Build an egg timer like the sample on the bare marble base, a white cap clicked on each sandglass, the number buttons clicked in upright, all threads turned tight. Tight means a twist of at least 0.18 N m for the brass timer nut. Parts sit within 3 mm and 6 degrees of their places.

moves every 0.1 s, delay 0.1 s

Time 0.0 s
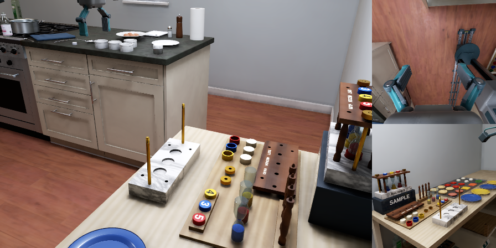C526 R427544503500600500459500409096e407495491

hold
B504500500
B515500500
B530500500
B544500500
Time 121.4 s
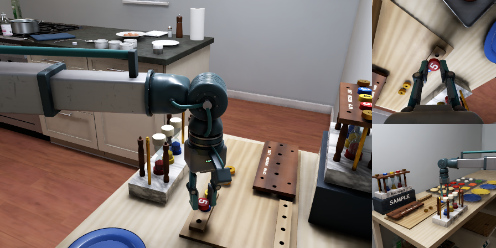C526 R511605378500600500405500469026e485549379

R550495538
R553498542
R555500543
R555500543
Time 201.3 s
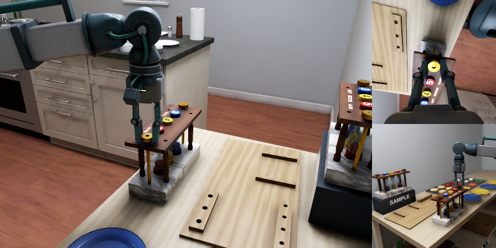C526 R479581401499600499402499521025e455528400

R499500501499569499500
R499500501499559499500
R499500501499540499500
hold
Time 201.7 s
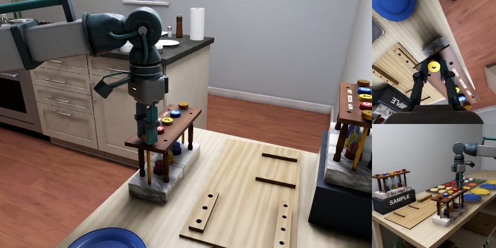C526 R479581401499600499445500584025e455528400

R499499501500509500500
hold
hold
hold
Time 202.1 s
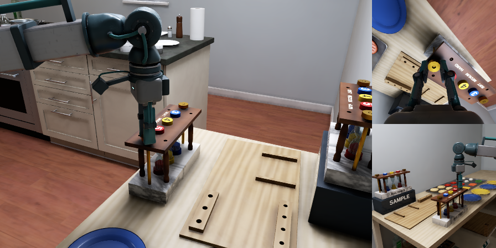C526 R479581401499600499462500593025e455528400

R499500501500499500510
hold
hold
R500500500
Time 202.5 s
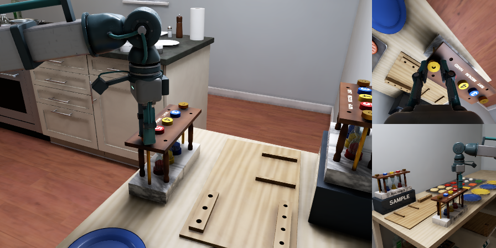C526 R479581402499600500462500593032e455528400

R501500500500497500500
R501500500500484500500
R500500500500467500500
R500500500500447500500
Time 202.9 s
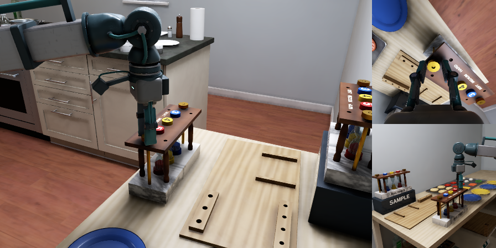C526 R479581402499600499454500589035e455528400

R500500500501433501500
R500500500501424501500
R500500500501421501500
R500500500501419500500
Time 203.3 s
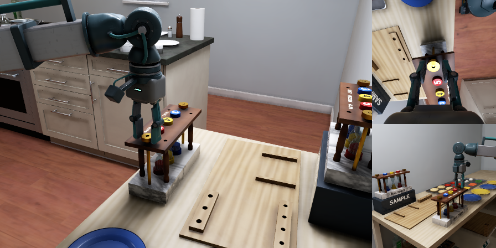C526 R479581402499600499407499538035e455528400

R500500500501419500500
R500500500501418500500
R500500500501418501500
R500500500501418501500
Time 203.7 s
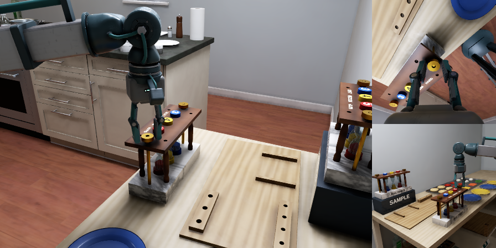C526 R479581402499600500412499452035e455528400

R500500500501418501500
R500500500501418500500
R500500500501419500500
R500500500501419500500
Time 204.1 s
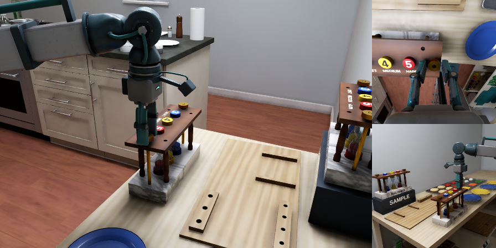C526 R479581402499600500483499401035e455528400

R500500500500419500500
R500500500500418500500
R500500500500418500500
R500500500501418501500
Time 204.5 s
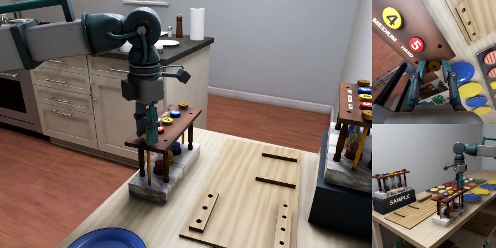C526 R479581402499600499566500425035e455528400

R500500500501418501500
R500500500501418501500
R500500500501418500500
R500500500501419500500
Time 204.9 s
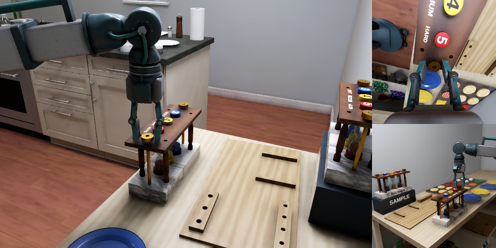C526 R479581402499600500600501505035e455528400

R500500500501420500500
R500500500500427500500
R500500500500438500481
R500500500500458500500
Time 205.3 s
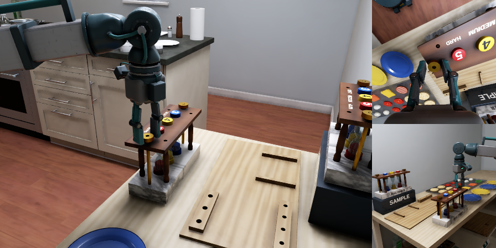C526 R479581402499600499563501578035e455528400

hold
hold
hold
hold
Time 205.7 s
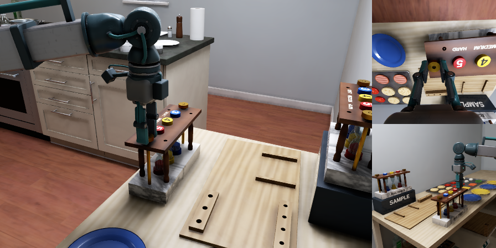C526 R479581402499600499539501592026e455528400

R500500500500502500500
R500500500500516500500
R500500500500533500500
R500500500500553500500
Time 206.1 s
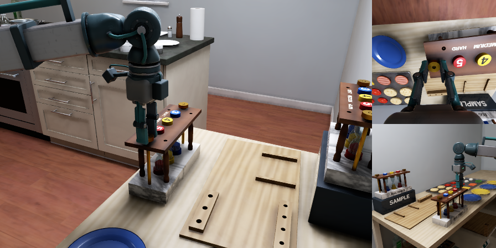C526 R479581402499600499546501589025e455528400

R500500500499567500500
R500500500499576500500
R500500500499580500500
R500500500499581500500
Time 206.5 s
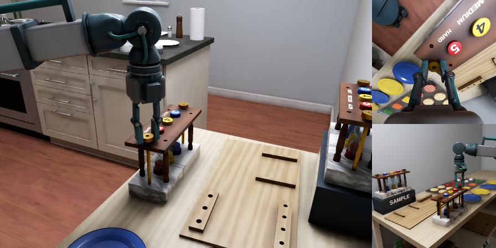C526 R479581402499600500593501537025e455528400

R499500499499581500500
R499500499498581500500
R499500499498582500500
R499500500498582500500
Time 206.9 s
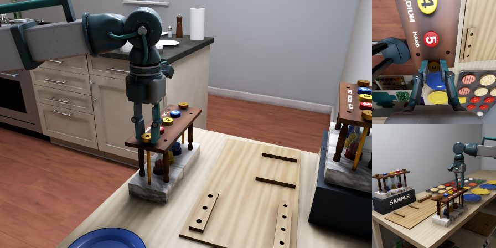C526 R480581402499600500587501451025e455528400

R498500500499582500500
R498500500499582500500
R498500500499582500500
R498500500498582500500
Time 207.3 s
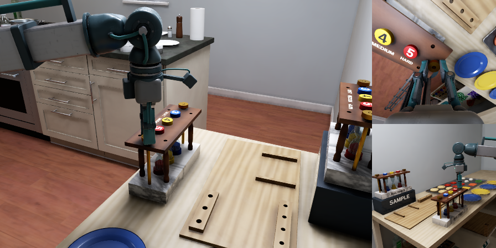C526 R480581401499600500516500401025e455528400

R498500500498582500500
R498500501498582500500
R498500501499581500500
R498500501499581500500
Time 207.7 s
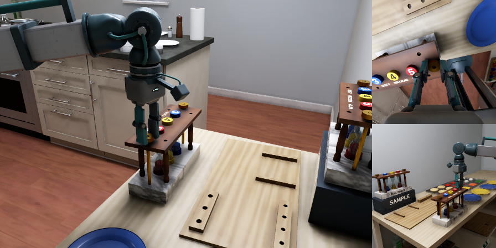C526 R480581401499600500433499426025e455528400

R498500501499581500500
R499500501499582500500
R499500502499582500500
R499500502499582500500
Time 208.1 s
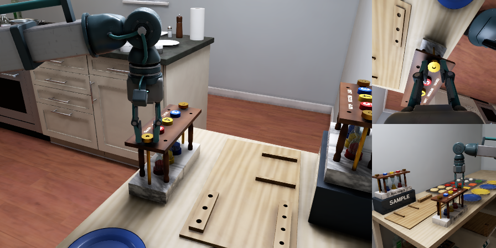C526 R479581401499600499400499505025e455528400

R499500502499580500500
R500500502499573500500
R500500501499562499500
R500500501500542499500
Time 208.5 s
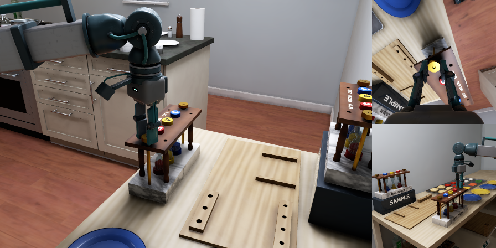C526 R479581401498600499438500578025e455528400

R500500501500523499500
hold
hold
hold
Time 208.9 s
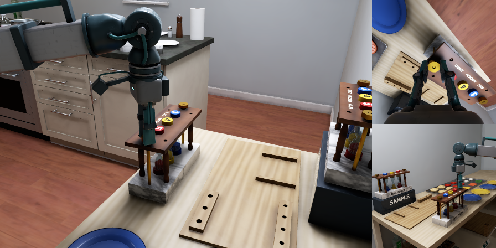C526 R479581401499600500462500592025e455528400

hold
R500500501500500500510
hold
hold
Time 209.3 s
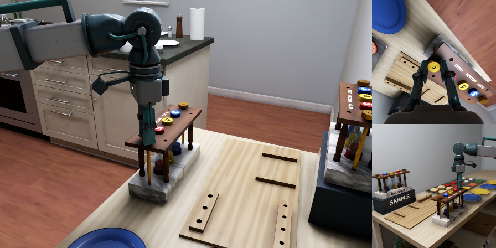C526 R479581401499600500462500593030e455528400

hold
R500500500500497500500
R500500500500484500500
R500500500500467500500
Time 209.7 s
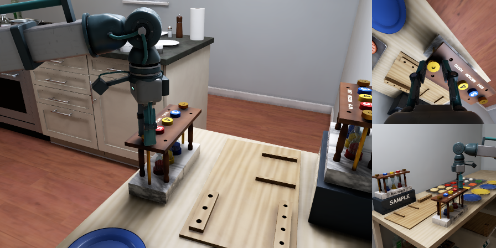C526 R479581402499600500461500592035e455528400

R500500500500447500500
R500500500501433500500
R500500500501424500500
R500500500501420500500
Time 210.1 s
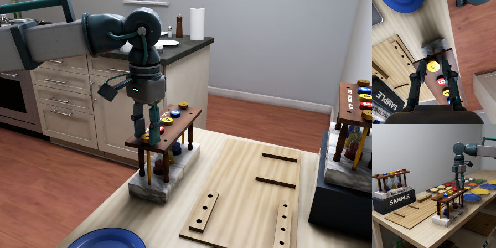C526 R479581402499600499418499557035e455528400

R500500500501419501500
R500500500500419501500
R500500500500419501500
R500500500501418500500
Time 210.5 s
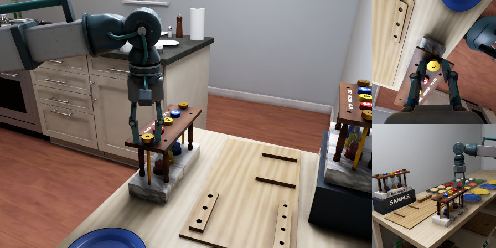C526 R479581402499600499404499472035e455528400

R500500500501418500500
R500500500501418501500
R500500500501418501500
R500500500501418501500
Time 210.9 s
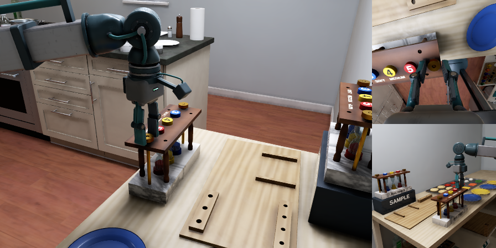C526 R479581402499600499462499408035e455528400

R500500500501419501500
R500500500501419500500
R500500500501419500500
R500500500501418500500
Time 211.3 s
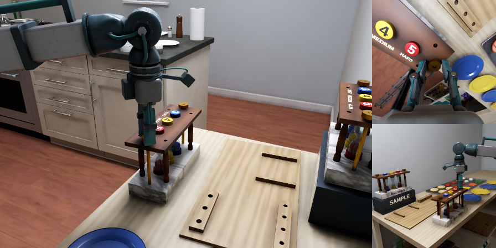C526 R479581402499600500548500412035e455528400

R500500500501418500500
R500500500501418500500
R500500500500418500500
R500500500500418500500
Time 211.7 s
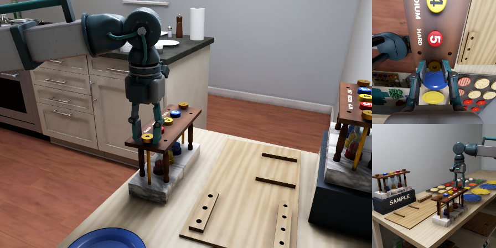C526 R479581402499600500598501482035e455528400

R500500500500418501500
R500500500501420501500
R500500500501427501500
R500500500501438500481
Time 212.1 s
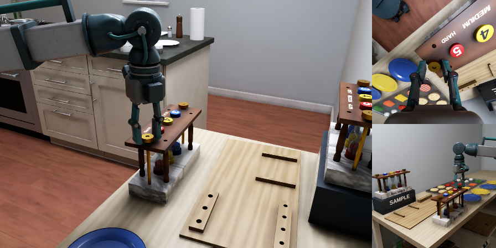C526 R479581402499600499576501565035e455528400

R500500500500458500500
hold
R500500500500491500500
hold
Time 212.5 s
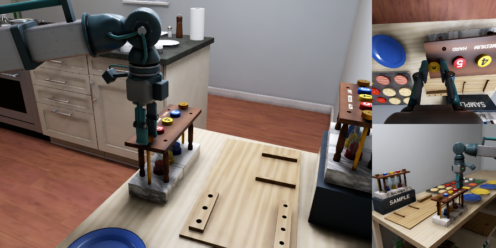C526 R479581402499600499540501592026e455528400

hold
R500500500500503500500
R500500500500516500500
R500500500500533500500
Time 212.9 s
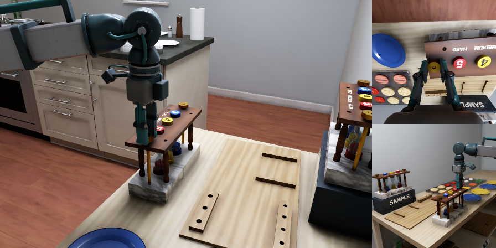C526 R479581402499600499540501592025e455528400

R500500500500553500500
R500500500499567500500
R500500500499576500500
R500500500499580499500
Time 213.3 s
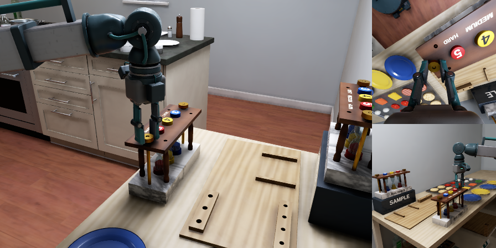C526 R479581402499600500583501556025e455528400

R500500499499581499500
R499500499498581500500
R499500499499581500500
R499500499499582500500
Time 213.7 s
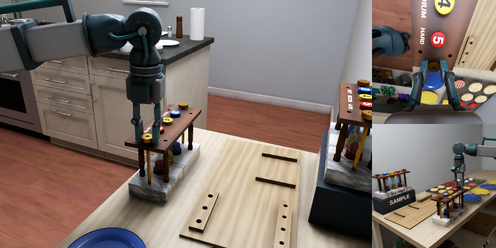C526 R479581402499600500596501472025e455528400

R499500499498582500500
R498500499498582500500
R498500500498582500500
R498500500498582500500
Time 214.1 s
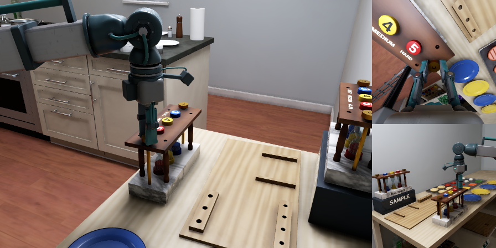C526 R480581402499600500538500408025e456528400

R498500500499582500500
R498500500499582500500
R498500501499582500500
R498500501499582500500
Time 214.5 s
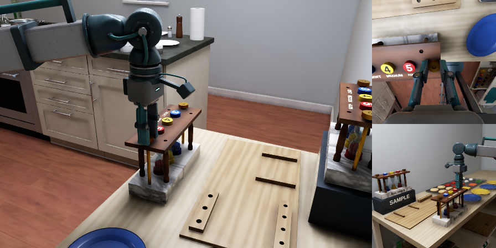C526 R480581401499600500452500413025e455528400

R498500501499581500500
R498500501499581500500
R498500502499581500500
R499500502499582500500
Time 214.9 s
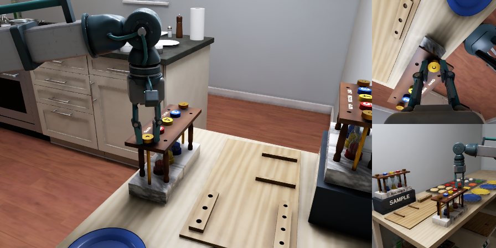C526 R479581401499600500402499483025e455528400

R499500502499582500500
R499500502499580500500
R500500502499573500500
R500500502499562500500
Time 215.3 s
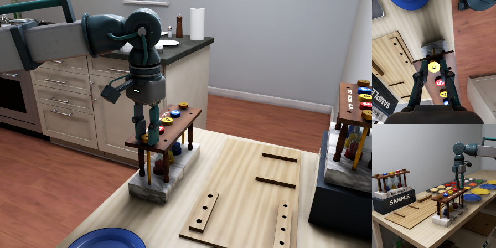C526 R479581401499600499424499565025e455528400

R500500501500542499500
R500500501500523499500
hold
hold
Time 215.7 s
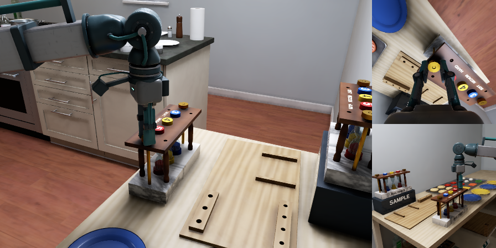C526 R479581401499600500461500592025e455528400

hold
hold
R500500501500500500510
hold
hold
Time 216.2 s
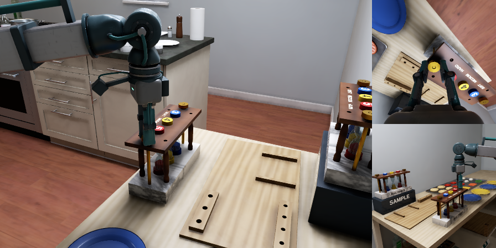C526 R479581401499600500462500593025e455528400

hold
R500500500500497500500
R500500500500484500500
R500500500500467500500
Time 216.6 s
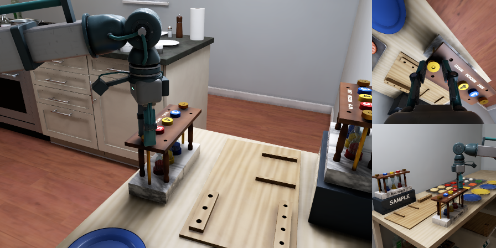C526 R479581402499600500462500592035e455528400

R500500500500447500500
R500500500501433500500
R500500500501424500500
R500500500501421501500
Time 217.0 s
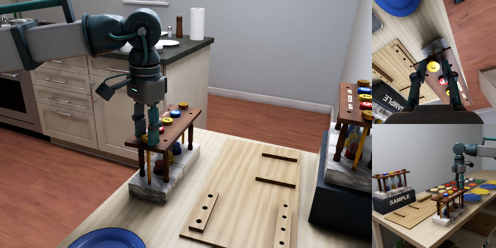C526 R479581402499600499424500565035e455528400

R500500500501419501500
R500500500501419501500
R500500500501418500500
R500500500501418500500
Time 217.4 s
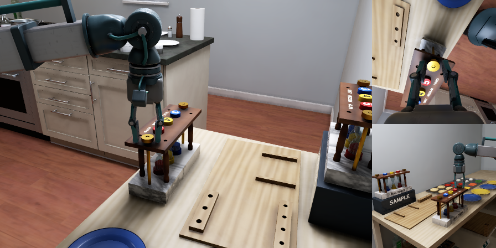C526 R479581402498600499401498483035e455528400

R500500500501418500500
R500500500501418500500
R500500500501418500500
R500500500500419500500
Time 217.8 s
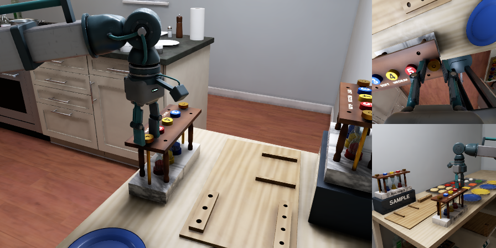C526 R479581402499600500452499412035e455528400

R500500500500419501500
R500500500500419501500
R500500500501418501500
R500500500501418501500
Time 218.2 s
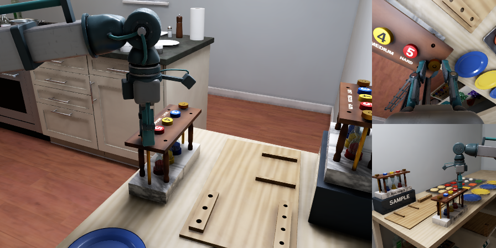C526 R479581402499600499537500407035e455528400

R500500500501418500500
R500500500501418500500
R500500500501418500500
R500500500501418501500
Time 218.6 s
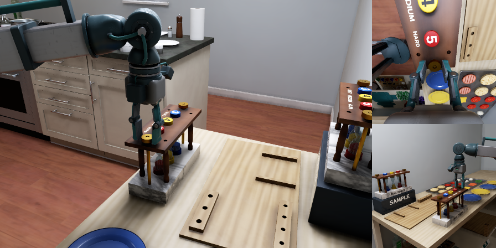C526 R479581402499600499596501471035e455528400

R500500500501419501500
R500500500501420500500
R500500500501427500500
R500500500500438500481
